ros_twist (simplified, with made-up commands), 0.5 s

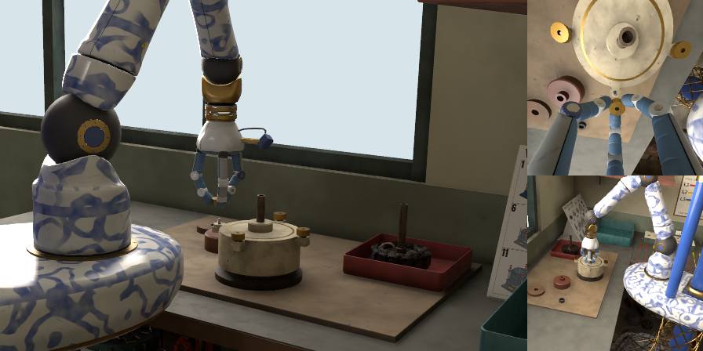R 409 160 152, 0 0 -100, -100 -7 0, 18, tips 0 -14 146, 17 10 147, -15 9 147. Base. Camera -406 -1039 473, 60 78 -19, 80 -60 3

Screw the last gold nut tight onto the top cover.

twist: {linear: {x: 0.001, y: 0.000, z: -0.006}, angular: {x: 0.00, y: 0.01, z: 0.01}}
gripper: {position: 0.003}
thumb: {thumb_x: 0.000, thumb_y: 0.000, thumb_z: 0.000}
index: {index_x: 0.000, index_y: 0.000, index_z: 0.000}
middle: {middle_x: 0.000, middle_y: 0.000, middle_z: 0.000}
cmd_vel: {linear: {x: 0.000, y: 0.000}, angular: {z: 0.000}}
